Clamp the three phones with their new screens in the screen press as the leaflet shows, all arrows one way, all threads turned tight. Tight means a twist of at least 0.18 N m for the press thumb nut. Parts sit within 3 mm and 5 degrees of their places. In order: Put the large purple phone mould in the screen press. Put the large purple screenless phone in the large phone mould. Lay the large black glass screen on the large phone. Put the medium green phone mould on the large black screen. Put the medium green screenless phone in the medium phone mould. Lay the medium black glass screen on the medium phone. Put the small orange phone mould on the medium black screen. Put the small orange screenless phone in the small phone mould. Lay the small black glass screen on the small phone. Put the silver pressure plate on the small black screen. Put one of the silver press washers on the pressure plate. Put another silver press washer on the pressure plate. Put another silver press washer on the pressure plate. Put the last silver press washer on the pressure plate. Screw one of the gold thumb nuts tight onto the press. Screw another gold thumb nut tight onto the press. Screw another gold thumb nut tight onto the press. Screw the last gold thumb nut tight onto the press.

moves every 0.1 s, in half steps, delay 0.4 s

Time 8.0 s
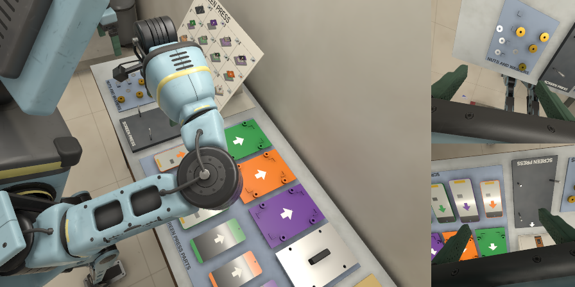C557 R477642371500600501443499582110e507601301 L426652442502600497560497420110e352613465

hold
hold
hold
R507502496500502500500 L500500500499502498500
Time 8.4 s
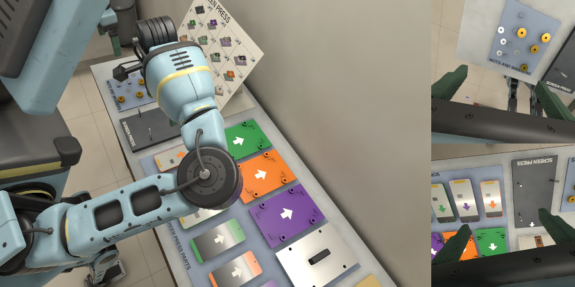C557 R477642371500600501443499582110e507601301 L426652442501600500559500419110e353611464

R516506494500506500460 L503498500496506498500
R533514489500512500460 L507498499490508498500
R551520485500516500460 L511496501486512496500
R568526477500522500500 L513494502481516493500
R581532474500528500500 L514492501476520491500
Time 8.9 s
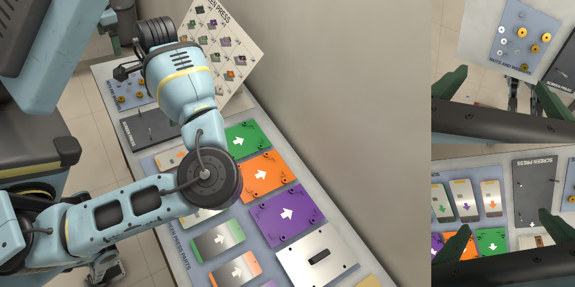C557 R478642370500600501444499583110e507602299 L426652442500600499558499418110e353610464

R588536473500530500460 L516492500474522491500
R592536472500532500460 L518492500472522490500
R594538471500532500460 L520490501472522487500
R593538469499532498474e505516461 L518490503474522486500
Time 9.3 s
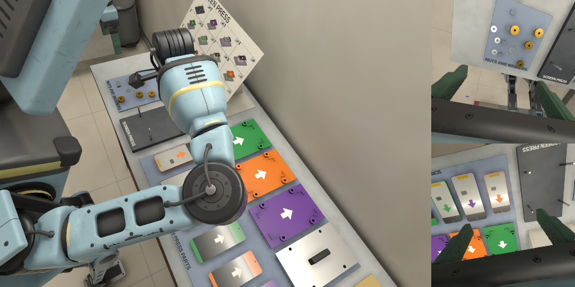C557 R490647366500600500456499590089e510606292 L429651443503599487549487414110e353612465

R594538468499532498500 L517490501474522486500
R594534471502530499500 L517488501475520484500
R594536471502530499500 L517488501475520484500
R594538471499532498500 L517488501474520483500e510510502
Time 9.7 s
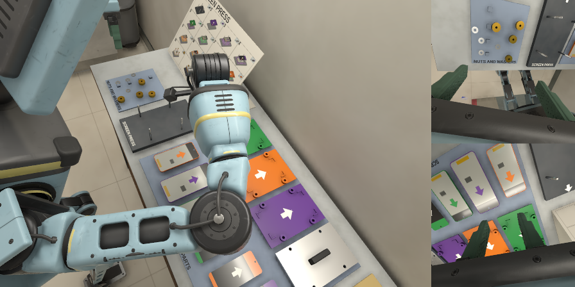C557 R510655360499600500478499598032e513612283 L433649443508594466532466412110e354616465

R594538471500532500500 L517490501476518481500e510510502
R594538471500532500500 L517490504476518481500e510514502
R593538469499532498500 L515488502477516480500e513514502
R594536471500532497500 L515488502478514482500
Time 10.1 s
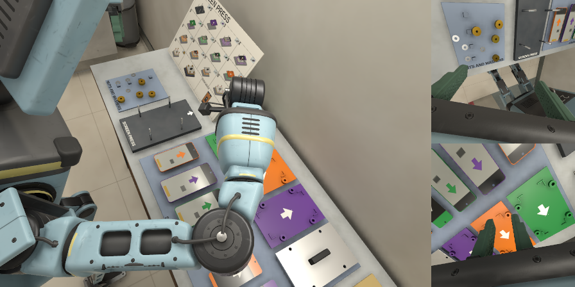C557 R531663353500600500501500600027e513616278 L436646443511585448514447416110e356619466

R594538471502530499500 L511492501484510485500
R592536472502530499500 L508494501489508491500
R588534473499530498500
R581532477499528498500
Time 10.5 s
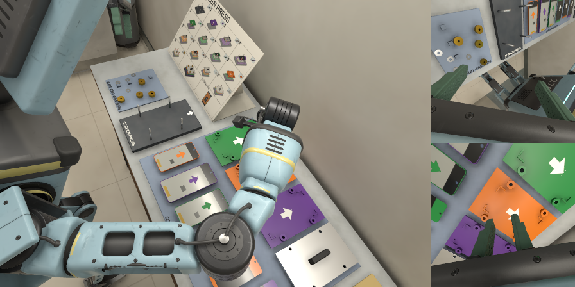C557 R551672346500600500525500597027e514621279 L440644444515572432495432427110e358622466

R561524484502520499500
R539516490502512499500
R520506496499506498500
R506502500499502498500
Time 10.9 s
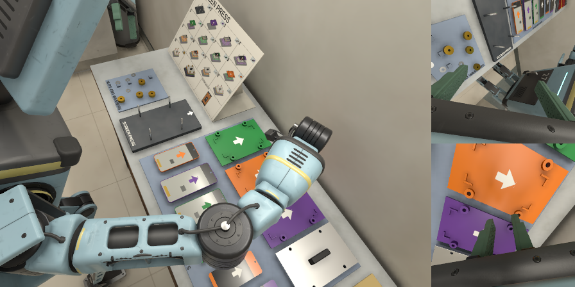C557 R570679339500600500546500589027e514626289 L441643444515566427487428432110e359623466

hold
hold
R503506500
R503516500
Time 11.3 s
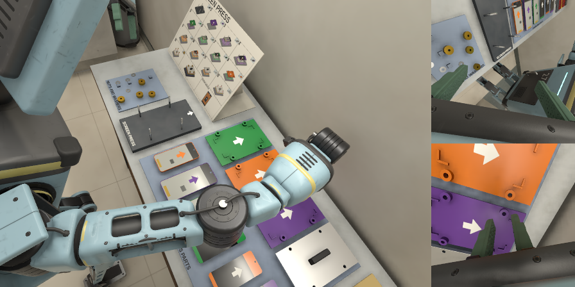C557 R578683337500600500554500584027e513627295 L441643444515566427487428432110e359623466

R501530502
R501538502
R502538499
R500530500
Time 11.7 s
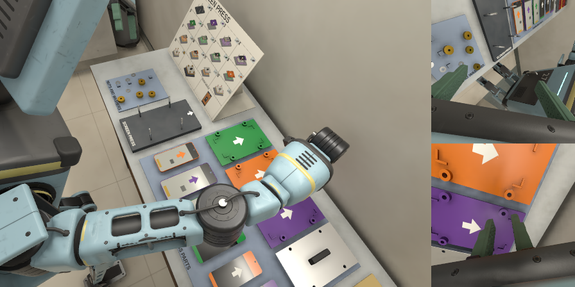C557 R578683337500600500554500584027e513627295 L441643444516566427487428432110e359623466

R500516500
R500508500
hold
hold
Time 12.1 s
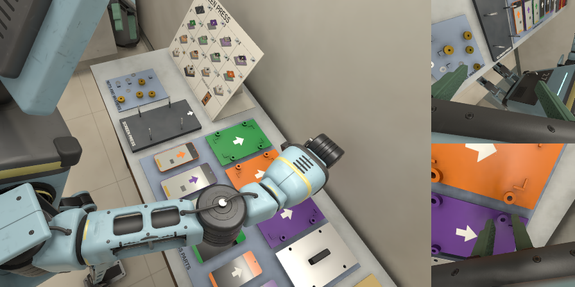C557 R578690337500600500554500584027e513631296 L441643444515566427487428432110e359623466

R500500500500500500473
hold
hold
hold
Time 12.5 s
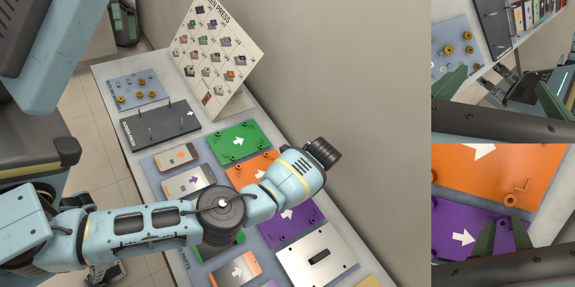C557 R578693337500600500554500584027e513632296 L441643444516566427487428432110e359623466

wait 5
R499500498
hold
hold
hold
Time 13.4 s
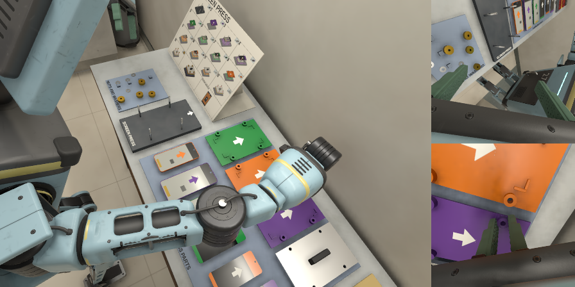C557 R578693337500600500554500584018e513632296 L441643444515566427487428432110e359623466

R497492503
R492482507
R481468514
R466460525
R448462538
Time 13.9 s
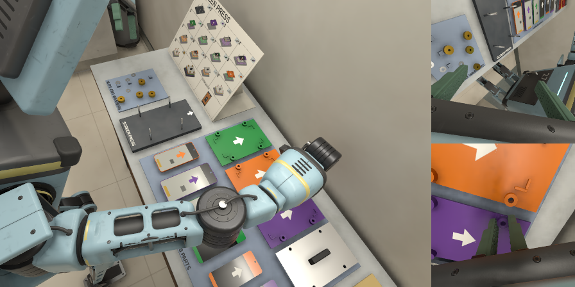C557 R578693337500600500554500584018e513632295 L441643444515566427487428432110e359623466

R432472549
R423480557
R418484561e498482501
R415486564e497484508
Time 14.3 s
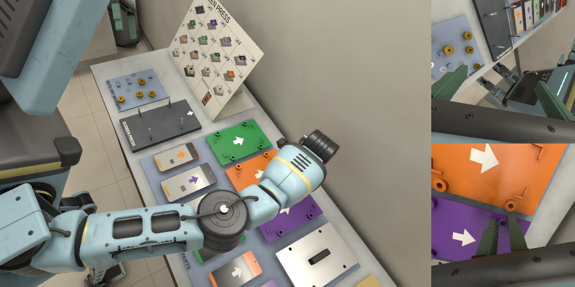C557 R574687340501600500554500584018e514629292 L441643444515566427487428432110e359623466

R414486565e496488517
R415488564e495486528
R415484564e494486532
R415484564
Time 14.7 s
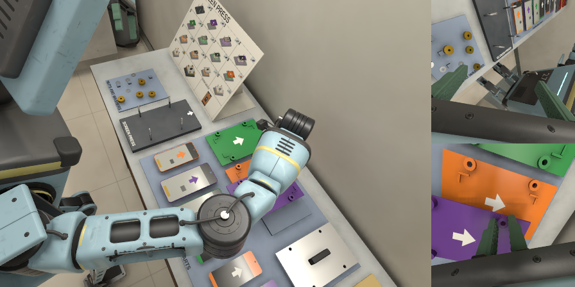C557 R556682354501600500554499584018e514624290 L441643444515566427487428432110e359623466

R415486564
R414486565
R414486565
R414486565
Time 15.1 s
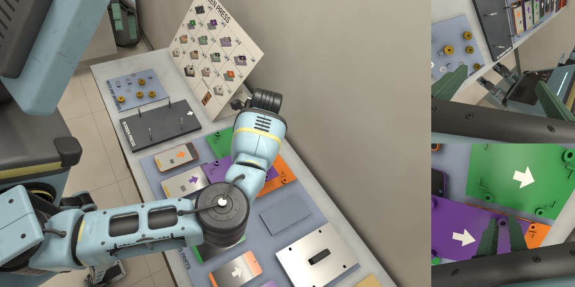C557 R540679366501600500554499584018e513622294 L441643444515566427487428432110e359623466

R415486564
R415486564
R415486564e467482566
R417486563e465486566
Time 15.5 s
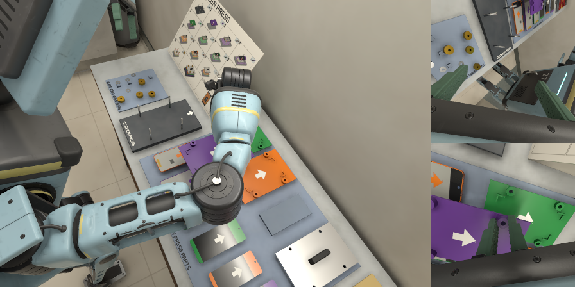C557 R519676382500600500554500584018e510620307 L441643444515566427487428432110e359623466

R418486564e459490571
R417492563498500501500
R422486560
R433500548
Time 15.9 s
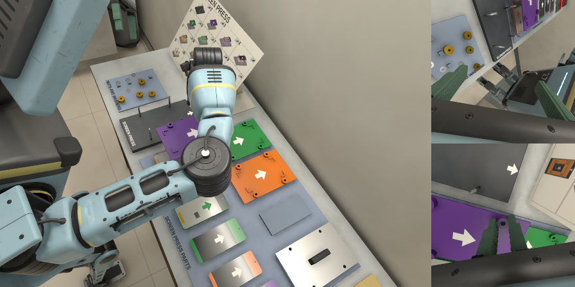C557 R503673395500600500554500584018e505618318 L441643444515566427488428432110e359622466

R448504541
R466508528
R479506516
R490502506
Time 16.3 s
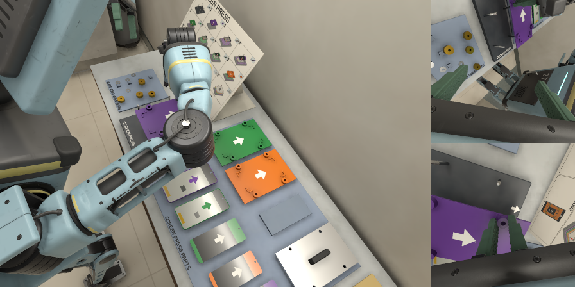C557 R484671410500600500554500584018e493617335 L441643444515566427487428432110e359623466

hold
hold
hold
R502502499
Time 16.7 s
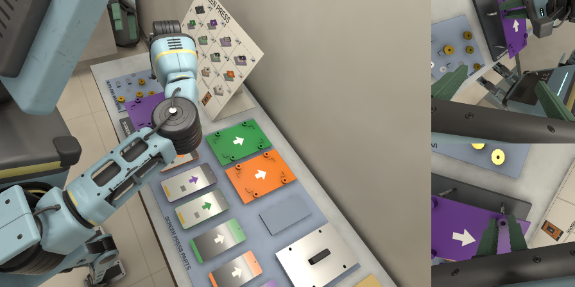C557 R477672415500600500554500584018e490618339 L441643444515566427487428432110e359623466

R502506499
R502510499
R502512499
R500514500
R500516500
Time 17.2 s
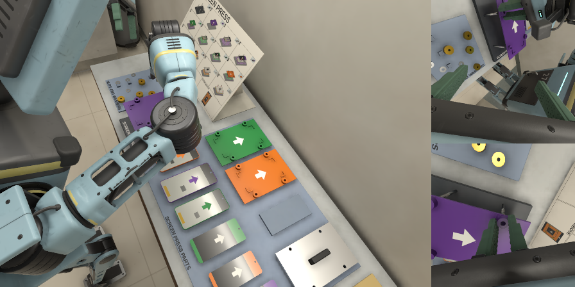C557 R477673415500600500554500584018e490618339 L441643444515566427487428432110e359623466

R500514500
R500514500
R500520500
R499528498
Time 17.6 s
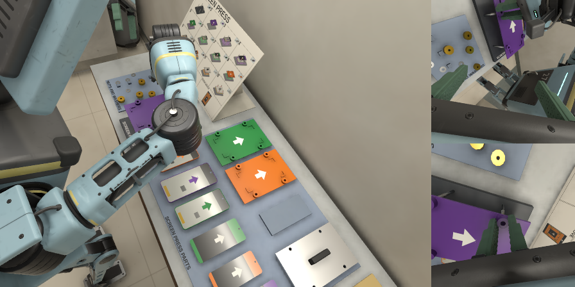C557 R477676415500600500554500584018e490620339 L441643444515566427487428432110e359623466

R500532500
R500532500
R500534500
R499542498
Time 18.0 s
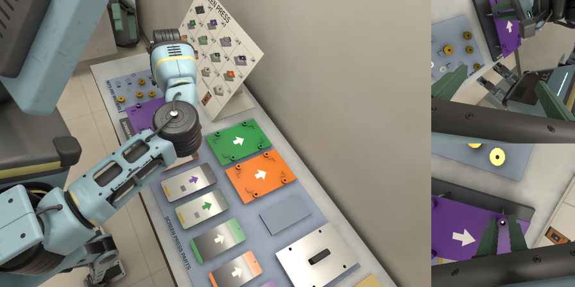C557 R477680415500600500554500584018e490622339 L441643444516566427487428432110e359623466

R499552498
R499558498
R499560498
R504502505
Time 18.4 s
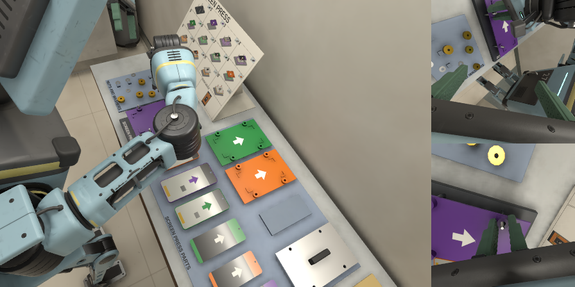C557 R477684415500600501554499584018e490624339 L441642443516566427487428432110e359622466

hold
hold
R504502502
hold
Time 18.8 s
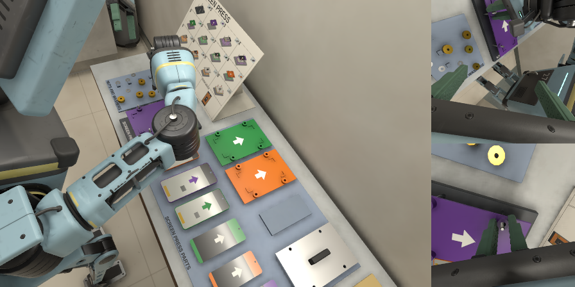C557 R477684415500600500554500584018e490625340 L441643443516566427487428432110e359623466

hold
R504496502
hold
R504494502502500499500
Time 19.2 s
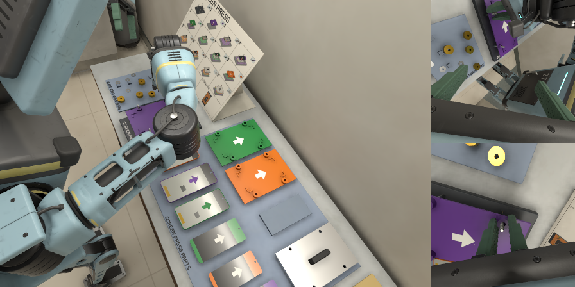C557 R477684415500600500554500584018e490625340 L441643444516566427487428432110e359623466

R503492500
R503494500502500499500
R503496500502500499500
hold
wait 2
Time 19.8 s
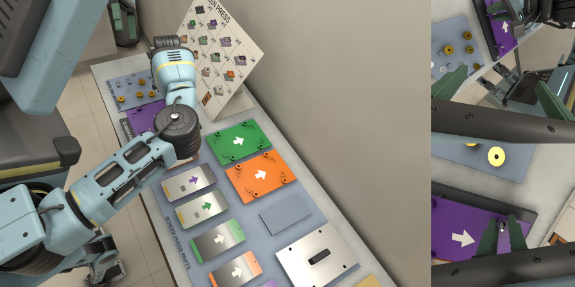C557 R477684415500600500554500584018e490624339 L441643444516566427487428432110e359623466

R502500499
hold
hold
R500502500498500501500
R500506500
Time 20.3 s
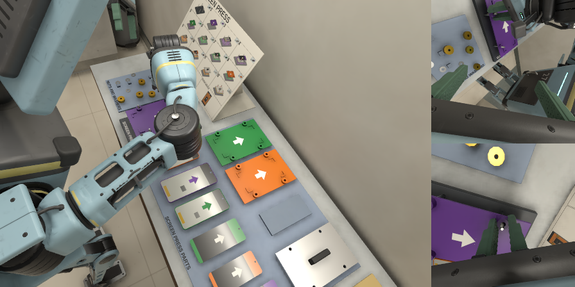C557 R477683415500600501554499584018e490624339 L441643444516566427487428432110e359623466

R500508500
R500510500
hold
R500512500
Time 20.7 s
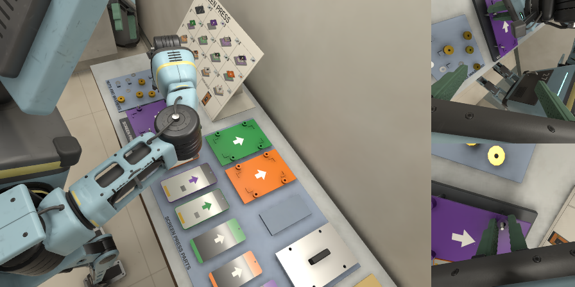C557 R477684415500600501554500584018e491624339 L441643444516566427487428432110e359623466

L501502502
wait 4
R499508498
R499504498
R499500498
R499496498
R500494500
R500494500
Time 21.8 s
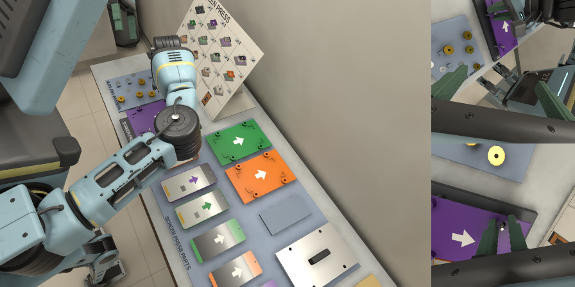C557 R477684415500600501554499584018e491624339 L441643444516566427487428432110e359623466

hold
hold
hold
hold
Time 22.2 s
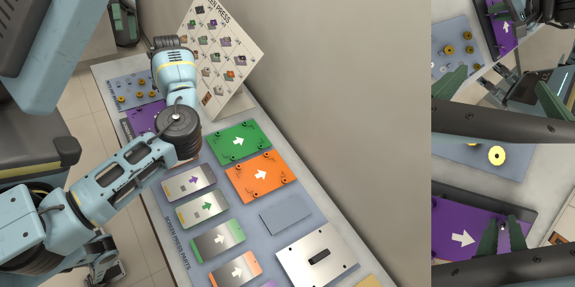C557 R477683415500600501554499584018e491624339 L441643444516566427487428432110e359623466

hold
R499502498
R499502498497500500500
R499504498
R498506501
R498508501
R500508500
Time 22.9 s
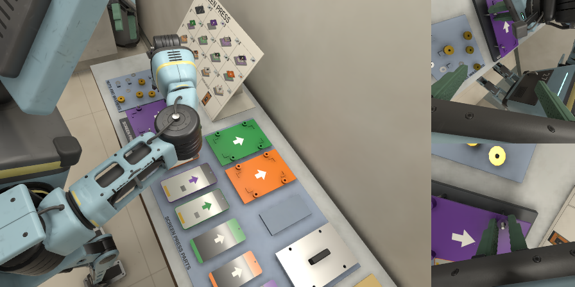C557 R477683415500600500554500584018e490624339 L441643444515566427487428432110e359623466

hold
R500502500
hold
hold
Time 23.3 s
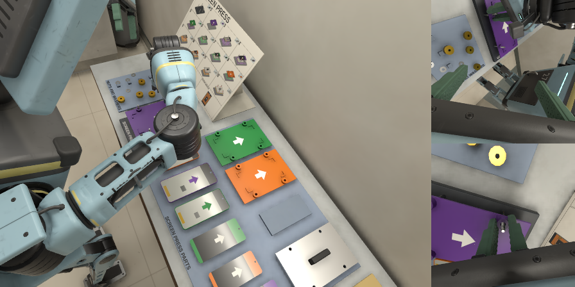C557 R477684415500600500554500584018e490625340 L441643444515566427487428432110e359623466

hold
R502504499
R502510499
R500518500500500500500
R500524500
R499526498
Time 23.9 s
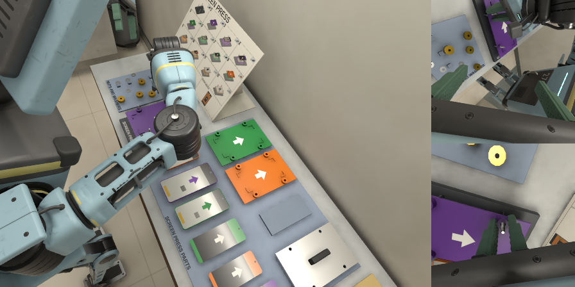C557 R477685415500600500554500584018e490625340 L441643444516566427487428432110e359623466

R499522498
R500514500
R500508500
hold
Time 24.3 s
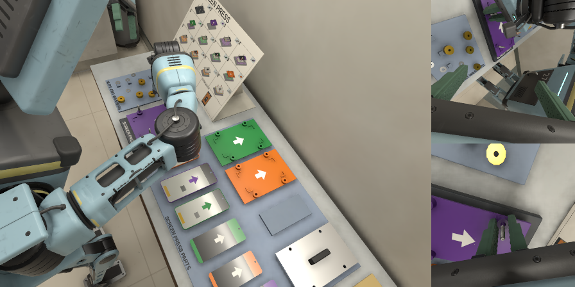C557 R477690415500600500554500584018e490628340 L441643444515566427487428432110e359623466

hold
R500502500500500500510
hold
hold
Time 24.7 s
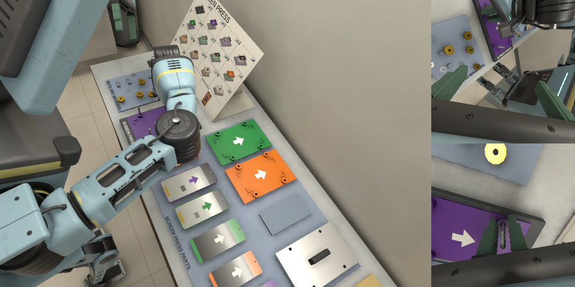C557 R477692415500600500554500584018e490629340 L441643444516566427487428432110e359623466

hold
R500500500
R500490500
R500476500
R500456497500502500500
R502444493500504500500
